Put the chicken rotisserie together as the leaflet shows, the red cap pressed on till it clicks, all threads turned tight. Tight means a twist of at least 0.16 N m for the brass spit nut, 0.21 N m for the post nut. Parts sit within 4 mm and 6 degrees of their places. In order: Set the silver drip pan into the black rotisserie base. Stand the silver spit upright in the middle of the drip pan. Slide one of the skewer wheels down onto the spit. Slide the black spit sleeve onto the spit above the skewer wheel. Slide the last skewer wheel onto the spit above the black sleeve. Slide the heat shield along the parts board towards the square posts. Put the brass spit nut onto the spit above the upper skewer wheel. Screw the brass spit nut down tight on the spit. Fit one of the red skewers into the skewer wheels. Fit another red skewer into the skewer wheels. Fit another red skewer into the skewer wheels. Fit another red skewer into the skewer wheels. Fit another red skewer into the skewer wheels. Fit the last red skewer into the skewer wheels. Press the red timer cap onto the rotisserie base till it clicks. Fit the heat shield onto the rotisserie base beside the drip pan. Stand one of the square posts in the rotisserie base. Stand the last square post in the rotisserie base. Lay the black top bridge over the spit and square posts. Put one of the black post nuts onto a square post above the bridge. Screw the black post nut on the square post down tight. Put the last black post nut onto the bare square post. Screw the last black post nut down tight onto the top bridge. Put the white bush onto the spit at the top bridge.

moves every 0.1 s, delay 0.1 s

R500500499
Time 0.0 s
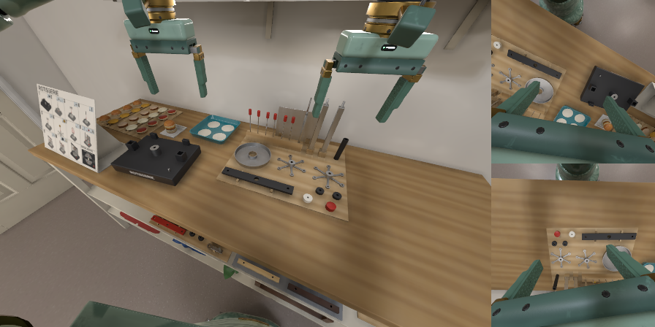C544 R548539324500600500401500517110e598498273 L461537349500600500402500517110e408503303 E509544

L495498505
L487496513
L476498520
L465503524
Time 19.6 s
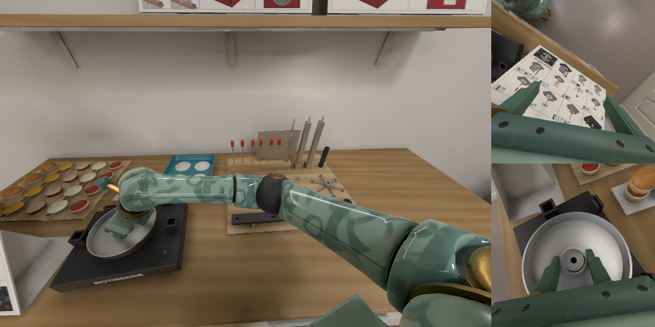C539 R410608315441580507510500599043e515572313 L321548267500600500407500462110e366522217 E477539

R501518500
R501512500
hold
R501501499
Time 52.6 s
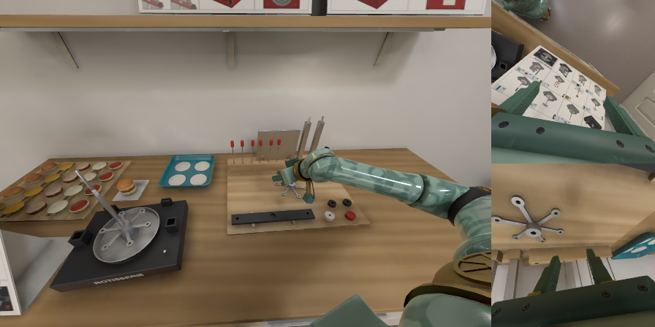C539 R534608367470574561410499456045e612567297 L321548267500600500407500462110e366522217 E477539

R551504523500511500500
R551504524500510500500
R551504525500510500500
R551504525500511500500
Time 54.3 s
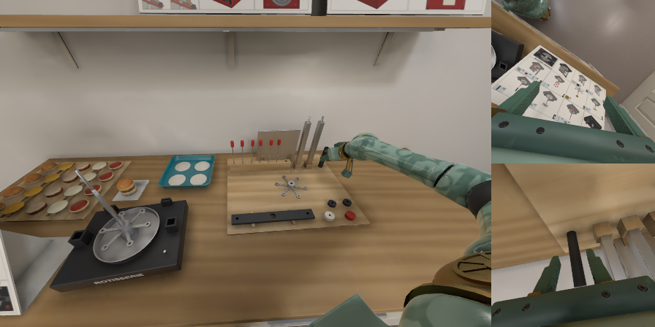C539 R592613400494574567400500492045e616560295 L321548267500600500407500462110e366522217 E477539

hold
R499500499
hold
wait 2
R500506506
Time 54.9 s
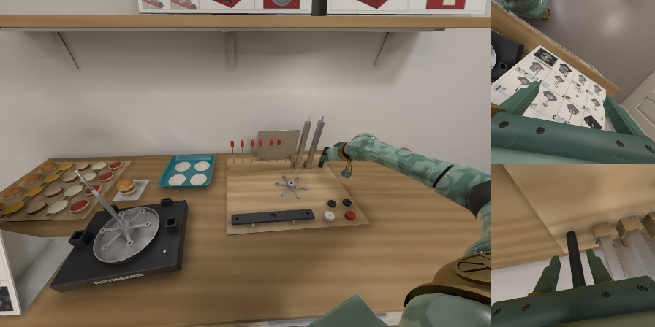C539 R592614400494574567400500492045e616560295 L321548267500600500407500462110e366522217 E477539

R499513512
R498517514
R499516514
R500513512
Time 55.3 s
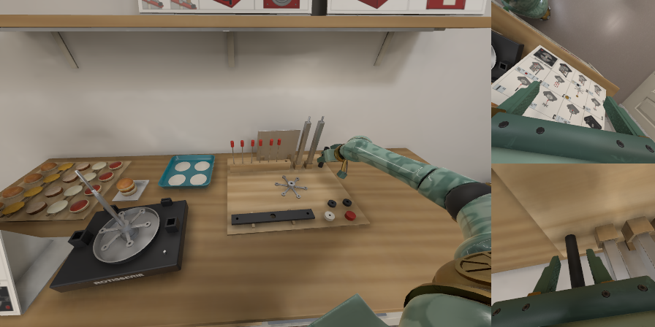C539 R591619405494574567400499492045e612565298 L321548267500600500407500462110e366522217 E477539

R500510510501501500500
hold
R500501501
hold
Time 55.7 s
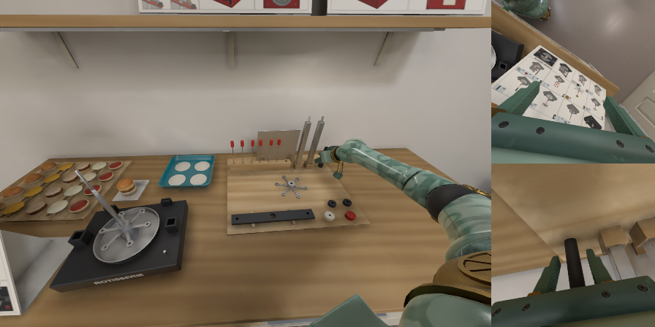C539 R591623408495574567400499493045e608569301 L321548267500600500407500462110e366522217 E477539

R500500499500500500460
R500500500500500500460
R500500500500500500472
hold
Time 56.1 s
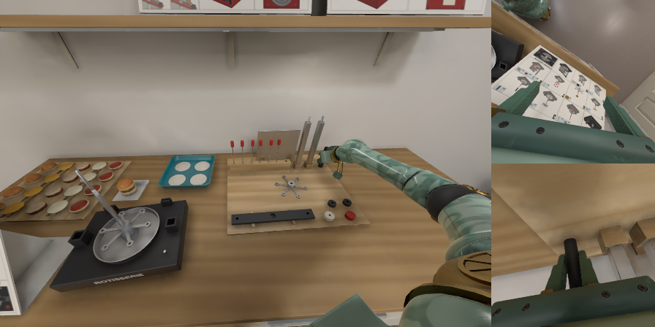C539 R591623408495574567400499493021e608569301 L321548267500600500407500462110e366522217 E477539

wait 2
R500491499
R500482499
R500476500e506486500
R501474500
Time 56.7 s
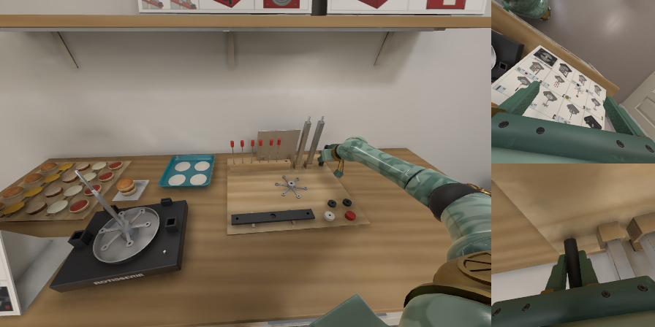C539 R591619408495574567400499493021e609568301 L321548267500600500407500462110e366522217 E477539

R501473500
R499474497
R495477485
R490479471500499500500
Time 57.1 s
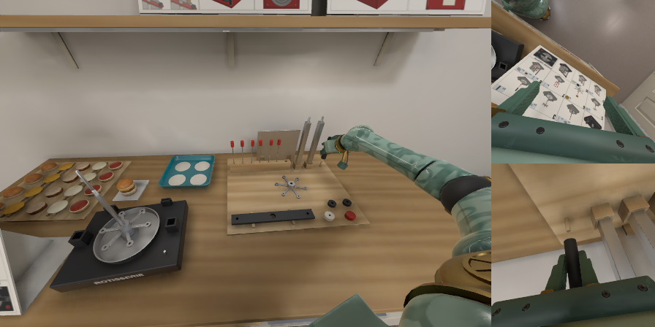C539 R591609408495574567400500493021e611562300 L321548267500600500407500462110e366522217 E477539

R482478462500497500500
R474476459499494501500
R467476459499491501500
R463476461499489500500
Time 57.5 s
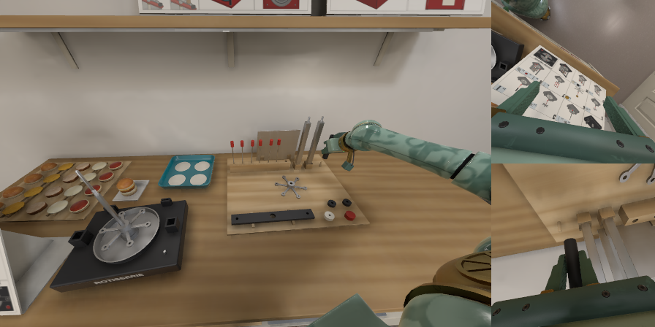C539 R584599394492573567401500489021e620550292 L321548267500600500407500462110e366522217 E477539

R461476464499488500500
R459476466500487501500
R456476468500487501500
R455476469500488500500
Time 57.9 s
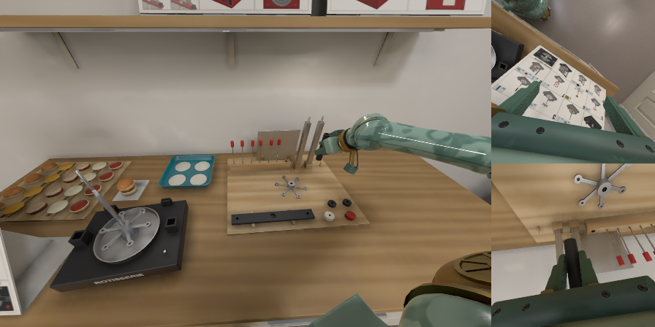C539 R567589378481574565404500473021e624540287 L321548267500600500407500462110e366522217 E477539

R454477471500488500500
R453478471499488500500
R453478472499488501500
R452478473500487501500
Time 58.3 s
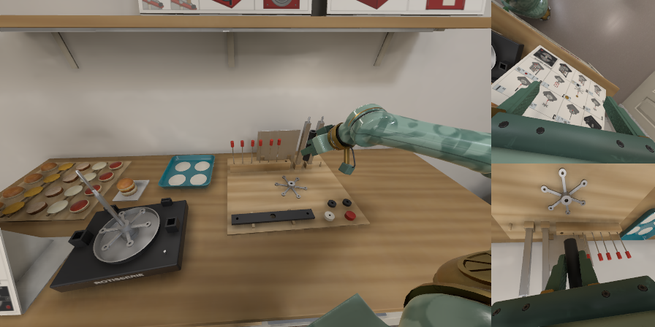C539 R548579365471574561410500457021e622543289 L321548267500600500407500462110e366522217 E477539

R451478474500487500500
R451478475500488500500
R451480475500488500500
R450481475500488500500
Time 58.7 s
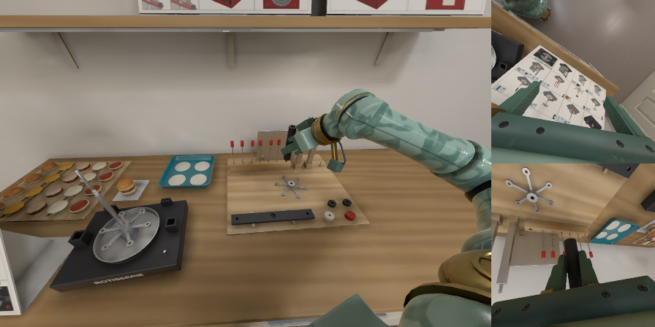C539 R527569354460574554419500441021e613555301 L321548267500600500407500462110e366522217 E477539

R450481476500488501500
R450481477500488501500
R450482477500489500500
R450482477500489500500
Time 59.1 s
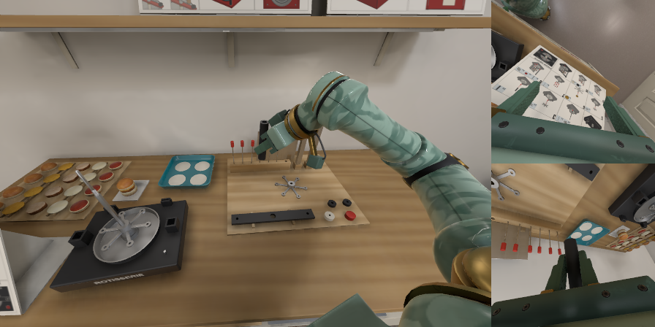C539 R506561344451574547431500428021e595557316 L321548267500600500407500462110e366522217 E477539

R449482478500488501500
R449483478500488501500
R449484479500488501500e447492514
R448485479500488501500e447494510
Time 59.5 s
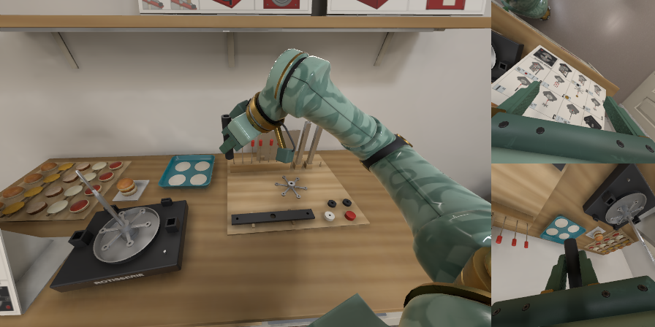C539 R484554335444574538444500417021e574552327 L321548267500600500407500462110e366522217 E477539

R447486480500488501500e447493506
R448486481500488501500e448493502
R448488482500488501500e448495498
R447489483500489501500e449496494
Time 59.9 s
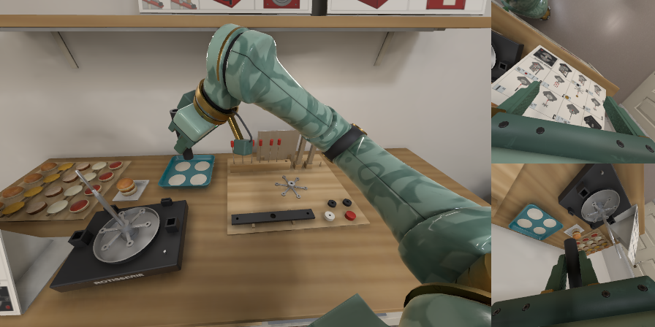C539 R461548327439574527460500408021e551549330 L321548267500600500407500462110e366522217 E477539

R446490483500489501500e449497490
R446492484500488501500e452499487
R446494486501488501500e452500483
R446496488500489502500
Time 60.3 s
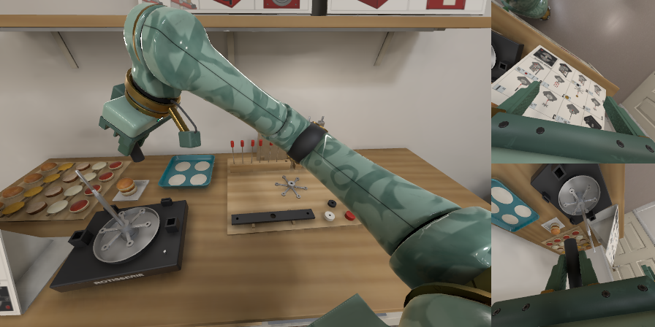C539 R438544319435575516476500403021e529547327 L321548267500600500407500462110e366522217 E477539

R450499490500492502500
R456502493500495501500
R467502496501497501500
R478502499
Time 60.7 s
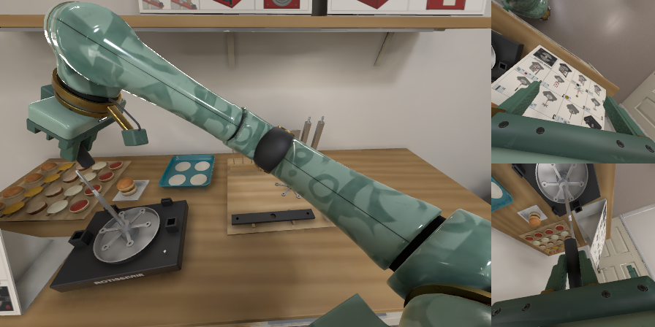C539 R416544315434575507489500401021e511545318 L321548267500600500407500462110e366522217 E477539

R489501501
hold
hold
hold
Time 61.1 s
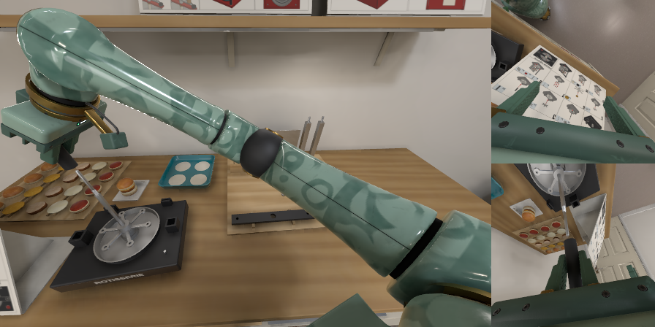C539 R409545314433574507491500400021e506544315 L321548267500600500407500462110e366522217 E477539

hold
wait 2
R502499500
hold
R501499500
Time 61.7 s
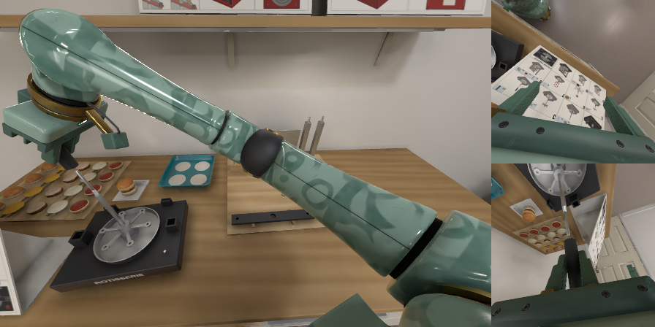C539 R410544314433574507490500400021e507544315 L321548267500600500407500462110e366522217 E477539

hold
hold
R500504500
R501509500
R501511500
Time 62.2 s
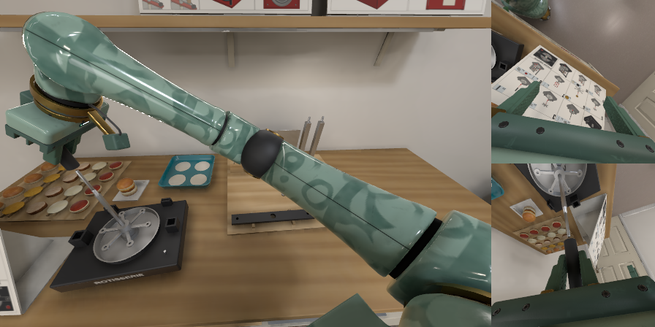C539 R410546315433574507490500400021e507545315 L321548267500600500407500462110e366522217 E477539

R501509500
hold
hold
hold
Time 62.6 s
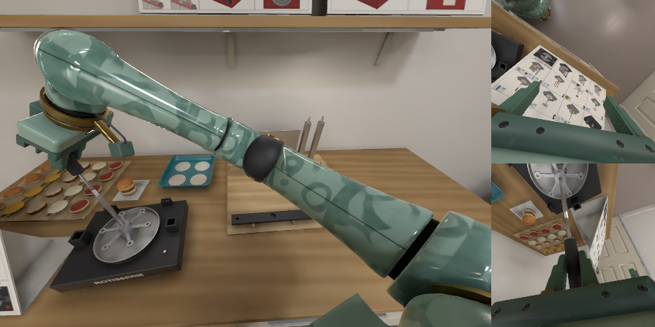C539 R410549315433574507490500400021e508548315 L321548267500600500407500462110e366522217 E477539

R500512500
R500524500
R501529500
R501527499
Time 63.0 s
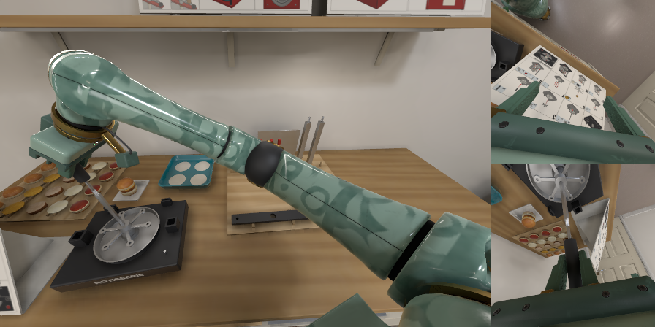C539 R410555315433574507490500400021e508551316 L321548267500600500407500462110e366522217 E477539

R501522499
R500516500
R500511500
R501508499
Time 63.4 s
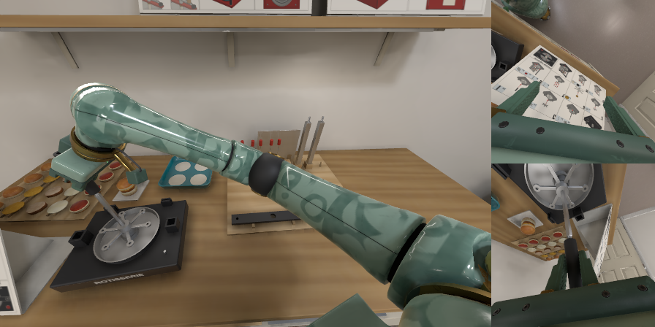C539 R410564315433574507490500400021e510558315 L321548267500600500407500462110e366522217 E477539

R501506499
R501505500
R500503500
hold
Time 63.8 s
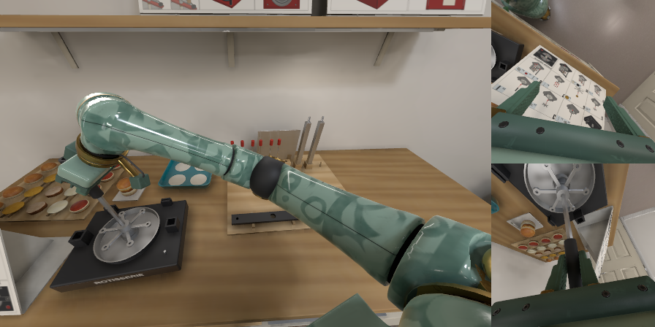C539 R410567315433574507490500400021e511560315 L321548267500600500407500462110e366522217 E477539

hold
hold
R501510499e501511497
R501523499
R501533500
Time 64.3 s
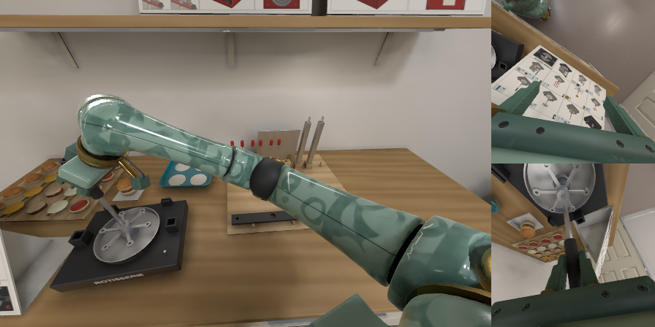C539 R410569315433574507490500400021e511562315 L321548267500600500407500462110e366522217 E477539

R500538500
R500541500
R501540500
R501533500
